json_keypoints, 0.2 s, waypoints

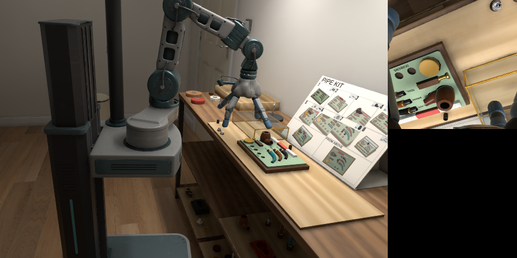R 412 119 108, -1 1 -100, 84 54 0, 159, tips 0 -89 158, 124 0 138, 0 90 158, -124 0 138. Base. Camera 99 -904 474, 12 92 -37, 99 -10 6
{"arm": {"points": [413.0, 118.3, 227.6, 337.0, 70.7, 107.7, 487.7, 167.6, 107.5], "thumb": [0.0, -88.5, 158.4], "index": [123.7, 0.0, 138.4], "middle": [0.0, 89.6, 158.1], "ring": [-123.7, 0.0, 138.5]}, "base": [0.0, 0.0, 0.000]}

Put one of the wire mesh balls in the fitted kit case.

{"arm": {"points": [404.8, 134.2, 228.3, 336.4, 90.8, 108.5, 472.1, 178.0, 108.1], "thumb": [0.0, -78.5, 157.3], "index": [123.3, 0.0, 138.5], "middle": [0.0, 79.3, 157.4], "ring": [-123.6, 0.0, 137.8]}, "base": [0.2, 0.0, 0.001]}
